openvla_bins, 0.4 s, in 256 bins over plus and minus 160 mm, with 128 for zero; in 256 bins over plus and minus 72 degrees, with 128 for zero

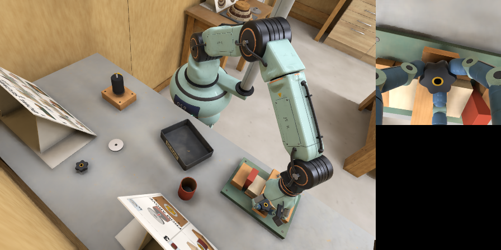R 256 265 714, -15 62 77, -58 -69 43, 32, tips 0 -26 146, 22 9 145, -19 13 145. Base. Camera 1609, 16 -61 -77

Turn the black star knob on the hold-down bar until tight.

128 128 128 128 128 128 69 128 119 130 142 129 132 121 136 131 128 128 128
